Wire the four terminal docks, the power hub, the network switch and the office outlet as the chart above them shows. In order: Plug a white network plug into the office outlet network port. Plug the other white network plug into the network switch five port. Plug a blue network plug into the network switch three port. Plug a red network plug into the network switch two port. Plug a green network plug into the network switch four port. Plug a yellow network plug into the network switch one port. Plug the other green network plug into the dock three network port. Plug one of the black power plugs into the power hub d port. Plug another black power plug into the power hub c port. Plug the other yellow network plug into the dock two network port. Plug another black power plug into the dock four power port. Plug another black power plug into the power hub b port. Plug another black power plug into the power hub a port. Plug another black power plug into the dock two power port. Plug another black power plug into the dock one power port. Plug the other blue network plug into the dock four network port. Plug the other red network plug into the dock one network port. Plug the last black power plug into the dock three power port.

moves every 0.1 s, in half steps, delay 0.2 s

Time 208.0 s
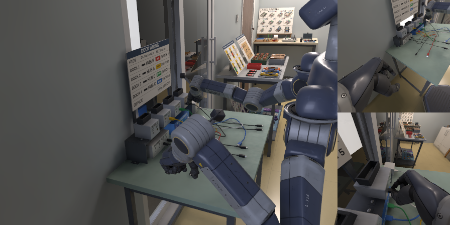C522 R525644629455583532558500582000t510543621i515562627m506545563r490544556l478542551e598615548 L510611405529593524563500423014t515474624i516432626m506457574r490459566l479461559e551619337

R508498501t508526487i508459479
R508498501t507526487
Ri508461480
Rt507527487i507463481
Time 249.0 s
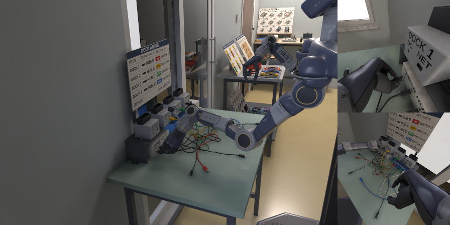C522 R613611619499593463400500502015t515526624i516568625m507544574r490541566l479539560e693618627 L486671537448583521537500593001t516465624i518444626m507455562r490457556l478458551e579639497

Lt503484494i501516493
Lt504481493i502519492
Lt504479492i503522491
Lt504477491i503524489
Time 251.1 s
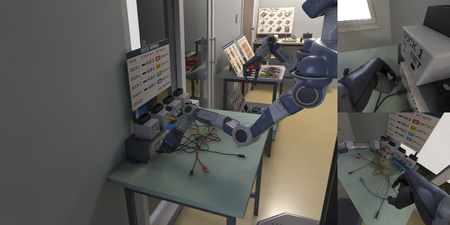C522 R614611618499593463400500502015t515526624i516568625m507544574r490541566l479539560e693618627 L484670539448583519534500594000t515462623i516443626m507455563r490457556l478458551e576635501

L481498514502498502500
Lt507465480
hold
hold
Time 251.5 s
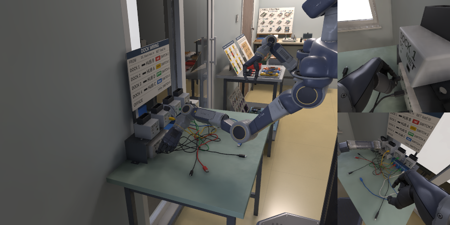C522 R614611618499593463400500502015t515526624i516568625m507544574r490541566l479539560e693618627 L483671540447583517531500595000t513461622i516441626m507455563r490457556l478458551e574632503

hold
L494496503t509468483i510543475
L498498498t509471485i509541477
L501498494t508472486i508539479
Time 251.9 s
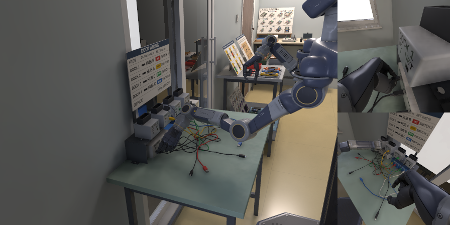C522 R614611618499593463400500502015t515526624i516568625m507544574r490541566l479539560e693618627 L482670540447583517531500595000t511459622i515440626m507455563r490457556l478458551e574631504

L503500492t507473487i508538480
L503500494t506473487i507536481
Lt506473487i507535482
Lt504479491i505528487m500499499
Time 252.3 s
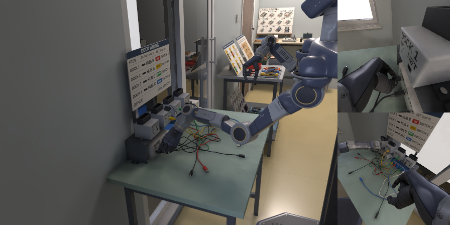C522 R613611619499593463400500502015t515526624i516568625m507544574r490541566l479539560e693618627 L483671539447583518532500595000t513461623i516442626m507455563r490457556l478458551e575634502

hold
Lt503485495i503521492
Lt503489496i503517494
Lt503488496i503517494
L502500496i503516494
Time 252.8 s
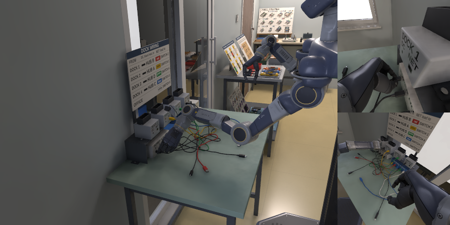C522 R613611619499593463400500502015t515526624i516568625m507544574r490541566l479539560e693618627 L483670539447583518532500595000t513463623i516442626m507454562r490457556l478458551e575634502

L500500496
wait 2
Lt501493498i501508498
Lt500499500i499500500
Lt500501500i500499500
Lt500503500i500498500
Lt500504500i500497500
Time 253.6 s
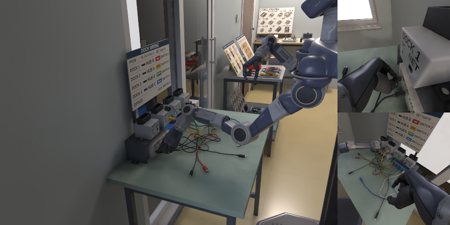C522 R613611619499593463400500502015t515526624i516568625m507544574r490541566l479539560e693618627 L483671539447583518532500595001t513464624i516441627m507454562r490457556l478458551e576634501

Lt500508500i499491499m500501503r500501502l500501501
Lt501507500i499493499r500503503l501503503
Lt501503500i499496499m500501505r500502506l500501504
Lm499501508r500501504l501501503
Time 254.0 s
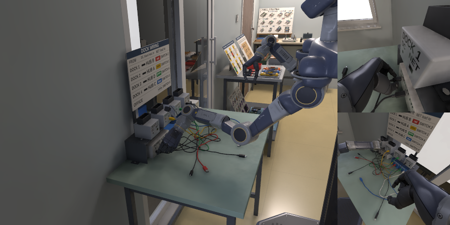C522 R613611619499593463400500502015t515526624i516568625m507544574r490541566l479539560e693618627 L483671539447583518532500595008t513469624i516437626m507455563r490458556l478458551e576634501

Lt501500501r500500503l501500506
Lm500499504r500500502
Li500501500m500500502r500500502
L500498498m500500502r500500502l500500501
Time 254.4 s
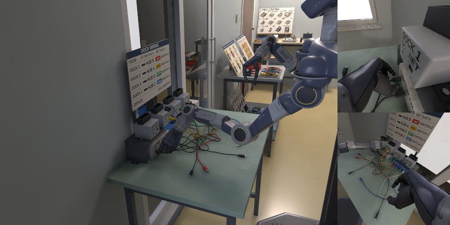C522 R613611619499593463400500502015t515526624i516568625m507544574r490541566l479539560e693618627 L483671539447583518532500595013t514473624i515433625m506457571r490460562l479461556e576634501

Lr500500502
L504494496r500500502
L511484493m500500501
L521472488e503512484
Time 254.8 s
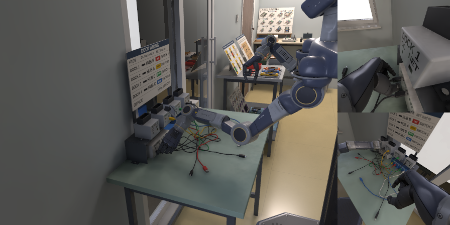C522 R613611619499593463400500502015t515526624i516568625m507544574r490541566l479539560e693618627 L483671539447583518532500595013t515473625i515433625m506456573r490460565l479461559e576634501

L532462483
L547454488500508500500
L570448498500522500500
L585450516500538500500
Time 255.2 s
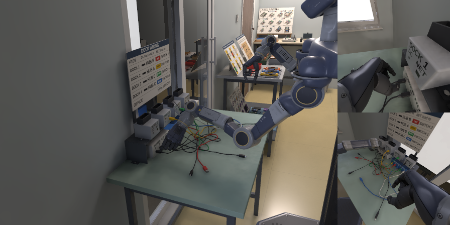C522 R613611619499593463400500502015t515526624i516568625m507544574r490541566l479539560e693618627 L488664537447583519533500594013t515473625i515434625m506457574r490460566l479461559e577637498

L589458534500550500500
L588466546500556500500
L586470550500558500500
L586476552500560500500
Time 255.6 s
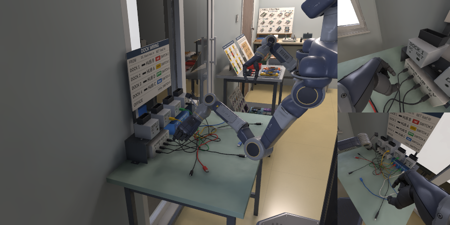C522 R614611619499593463400500502015t515526624i516568625m507544574r490541566l479539560e693618627 L507654542455583534560500580013t515473625i515434625m506457574r490460566l479461559e587646491

L584482552500560500500
L584486552502558500500
L584488552502558500500
L584492552500558500500
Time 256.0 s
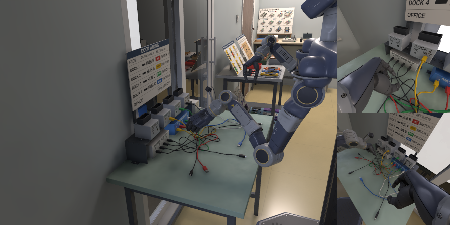C522 R613611619499593463400500502015t515526624i516568625m507544574r490541566l479539560e693618627 L527649555474583550589500546013t515473625i515434625m506457574r490460566l479461559e596651485

L582494552500558500500
L584496552502558498500
L584498552502558498500e499500492
L583500554502558500500
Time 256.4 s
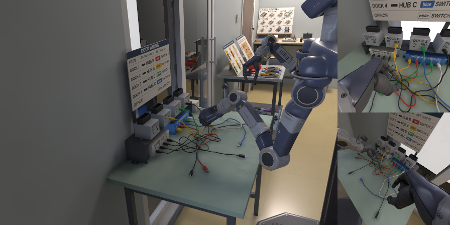C522 R613611619499593463400500502015t515526624i516568625m507544574r490541566l479539560e693618627 L546648567498583556600500503013t515473625i515434625m506457574r490460566l479461559e600653482

L581500554502558500500
L583500556500560498500
L583502556500560498500
L583506556502558500500
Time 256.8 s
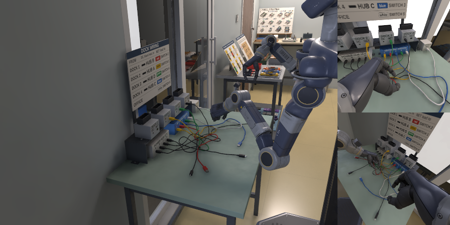C522 R613611619499593463400500502015t515526624i516568625m507544574r490541566l479539560e693618627 L565648579523582552591500459013t515473625i515434625m506457574r490460566l479461559e600653481

L583508558502558500500
L585512558500558500500
L583516558500556498500
L585524558500558498500
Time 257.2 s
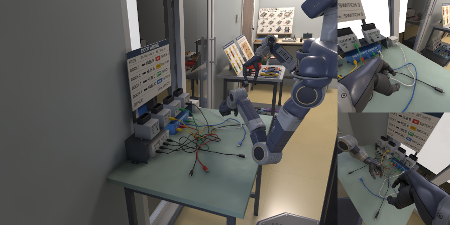C522 R613611619499593463400500502015t515526624i516568625m507544574r490541566l479539560e693618627 L585649592543582537564500424013t515473625i515434625m506457574r490460566l479461559e594650486

L585530558502558500500
L583536556502554500500
L582542552500550498500
L570546543500542498500
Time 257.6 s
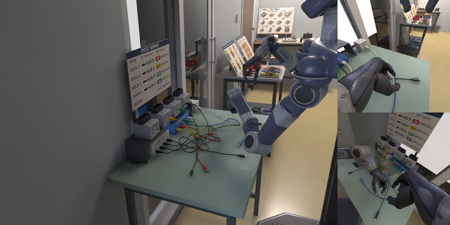C522 R613611619499593463400500502015t515526624i516568625m507544574r490541566l479539560e693618627 L604655604555582515525500403013t515473625i515434625m506457574r490460566l479461559e588644497

L555550531502532500500
L538546520502518500500
L522536506500506500500
L508522499
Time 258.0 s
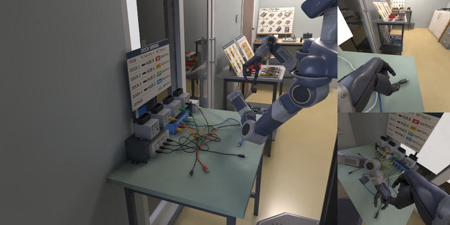C522 R613611619499593463400500502015t515526624i516568625m507544574r490541566l479539560e693618627 L619666612557582498496500400013t515473625i515434625m506457574r490460566l479461559e588638510

L502510496500500500500
L500502498
hold
hold
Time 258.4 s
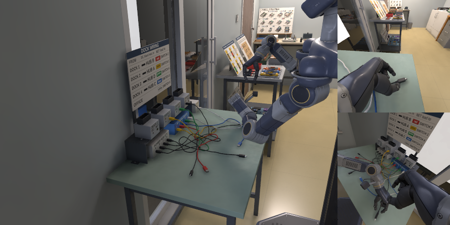C522 R613611619499593463400500502015t515526624i516568625m507544574r490541566l479539560e693618627 L620670613558582497494500400013t515473625i515434625m506457574r490460566l479461559e590638511

hold
hold
L500498498
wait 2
L512510501
L522520504500502500500t500495500i500504500
L524526502t500494500i500505500
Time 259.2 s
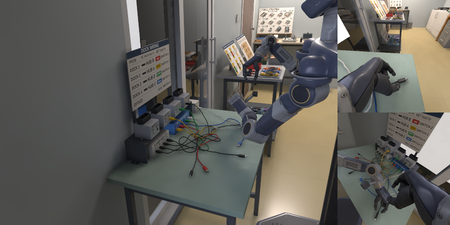C522 R613611619499593463400500502015t515526624i516568625m507544574r490541566l479539560e693618627 L621670613557582497495500400013t515473625i515434625m506457574r490460566l479461559e590638511

L520524500t500494500i500505500
L512516497t500494500i500505500
Lt500495500i501505500
Lt500494500i501506500
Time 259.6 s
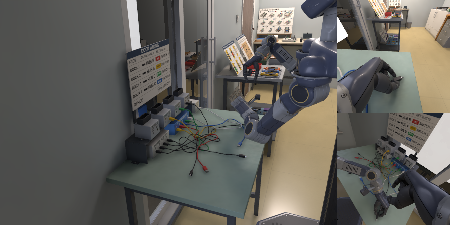C522 R613611619499593463400500502015t515526624i516568625m507544574r490541566l479539560e693618627 L625675614558582496494500400005t516467625i515439626m506456574r490460566l479461559e592639512

Lt499497499i500502499
Lt500487495i502512495m500500498r500500499l500500499
Lt501477490i504521490m500500497r500500497l500500497
Lt502471486i505527487m500500497l501500497
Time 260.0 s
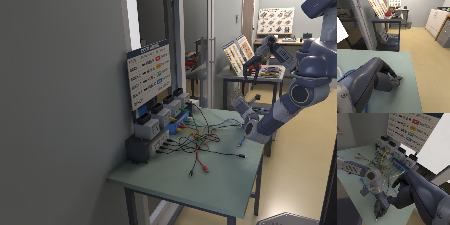C522 R613611619499593463400500502015t515526624i516568625m507544574r490541566l479539560e693618627 L625675614558582496494500400002t516465625i516441626m506456574r490460566l479461559e592639512

Lt502472487m500500497r500500497
Lt502473488m500500497r500500497l501499498
Lm500500497l500500498
Lm500500497r500500497l500500498
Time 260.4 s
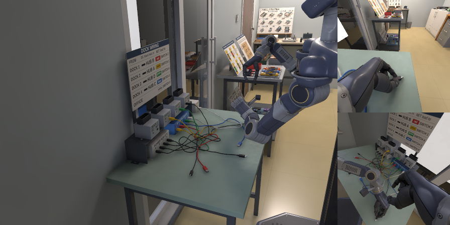C522 R613611619499593463400500502015t515526624i516568625m507544574r490541566l479539560e693618627 L625676614558582496494500400000t516463624i517442625m506456570r490460562l479461556e592639512

Lm500500497l500500498
L500500496m500500497r500499497l500499498
L497490492
L493480483500496502500t502476490i503523489m500500497l500499498e488504483
L482472460500484500500t503485495i502516494r499499498
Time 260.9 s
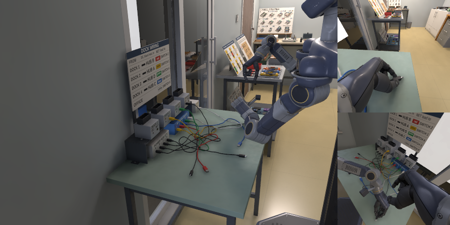C522 R613611619499593463400500502015t515526624i516568625m507544574r490541566l479539560e693618627 L625676614558582496494500400000t516463624i517442625m506456566r491460558l479460553e592639512

L472470437500470500500t503488496i501512495m500499498l500499499
L461476418500458500500t503487496i500514495r499499499
L458482406500450500500t504483494i502516494r500498500
L457488404500446500500t504480492i503519492
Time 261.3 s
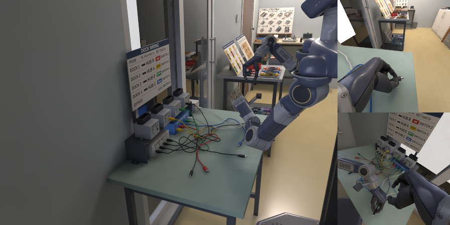C522 R613611619499593463400500502015t515526624i516568625m507544574r490541566l479539560e693618627 L621671606557582503506500400000t515464624i517442625m506456563r490459556l478459551e591644501

L455490403500446500500t504478491i504522491
L453490403500446500500t504476490i503525489
L452488405498446500500t504473488i505527487
L452484409498446500500
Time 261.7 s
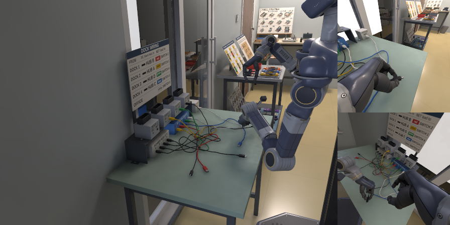C522 R613611618499593463400500502015t515526624i516568625m507544574r490541566l479539560e693618627 L611667587551582526545501410000t516463624i516442625m507455563r490457556l478458551e608655477

L451478415498446500500
L447470423498446502500
L442460430498446502500
L437444446498448500500
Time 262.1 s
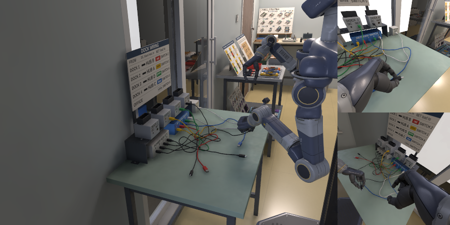C522 R613611619499593463400500502015t515526624i516568625m507544574r490541566l479539560e693618627 L600663568537581545577500436000t516463624i517442625m507455563r490457556l478458551e632655463

L433430464498452500500
L425424483498454500500
L420428499498454500500
L413440504498450500500
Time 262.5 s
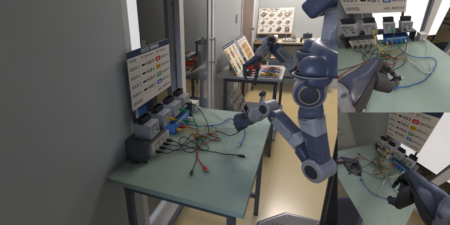C522 R614611619499593463400500502015t515526624i516568625m507544574r490541566l479539560e693618627 L585652557517582555596500471000t516463624i517442625m507455563r490457556l478458551e633655463

L407454506500448500500
L405468505500446502500
L405478505500446502500t504477490i503524489r500500499
L405486505500446500500t504480492i503520491
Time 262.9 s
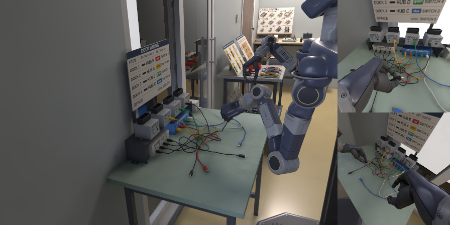C522 R613611619499593463400500502015t515526624i516568625m507544574r490541566l479539560e693618627 L565639558496582557600499508000t516463624i517442625m507455563r490457556l478458551e605655478

L405494505500446500500t503488496i501513495l500500499
L405498507500446500500e445460551
L405500507500446500500i496514494
L403502505500446502500t503485495i500516494
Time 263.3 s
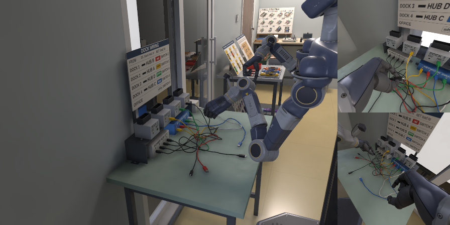C522 R613611619499593463400500502015t515526624i516568625m507544574r490541566l479539560e693618627 L543636559473582550588500548000t517463624i522442626m507455563r490457556l478458551e590648490

L405504507500446502500t503482493i503518493l500500501
L411514508500448500500t502479492i504520492
L419524509500456500500t502477491i504523490
L433530512500472500500t502475489i503526487
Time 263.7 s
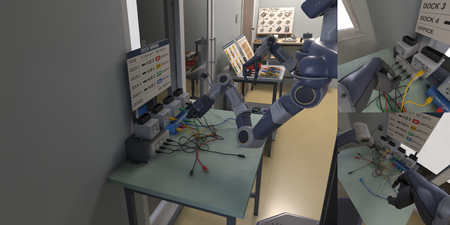C522 R613611619499593463400500502015t515526624i516568625m507544574r490541566l479539560e693618627 L521636561455582535561500579000t518463624i516442625m507455563r490457555l478458550e580637503

L449530513500488500500t502474488i501528485l501500500
L463524513t503474488i503527486
L475514510i505526487
L488506505
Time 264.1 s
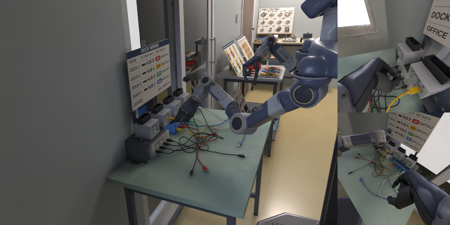C522 R613611619499593463400500502015t515526624i516568625m507544574r490541566l479539560e693618627 L505642564448583523541500591000t518463624i516442625m507455563r490457555l478458551e576627512

Lt502477490i504523489
Lt500485495i503516494
Lt500489497i502512496
Lt499489496i501513495
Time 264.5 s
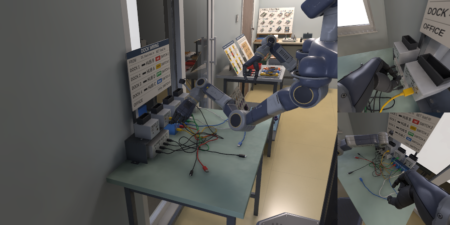C522 R613611619499593463400500502015t515526624i516568625m507544574r490541566l479539560e693618627 L501644565448583523541500591000t519463624i516442625m507455563r490457555l478458551e575625513

hold
L500498496500504500500
L500498496500508500500
L498500496500516500500
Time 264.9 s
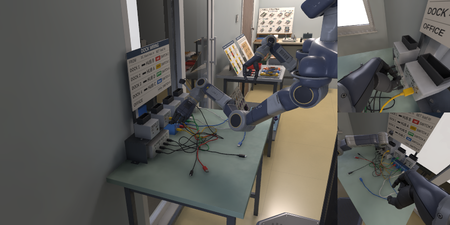C522 R613611619499593463400500502015t515526624i516568625m507544574r490541566l479539560e693618627 L501644565448583523541500591000t518464624i516442625m507455563r490457555l478458551e575626513

L499500494500520500500
L499500494500516498500
L500498496500512498500
hold
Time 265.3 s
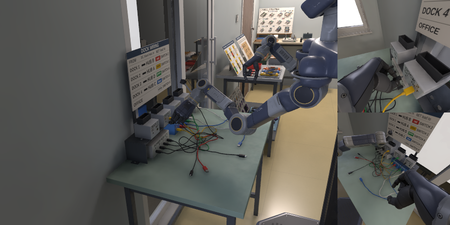C522 R613611619499593463400500502015t515526624i516568625m507544574r490541566l479539560e693618627 L501645565451583528551500586000t518464624i516442625m507455563r490457555l478458551e576629509

hold
hold
L494498499502500502500
L490498503
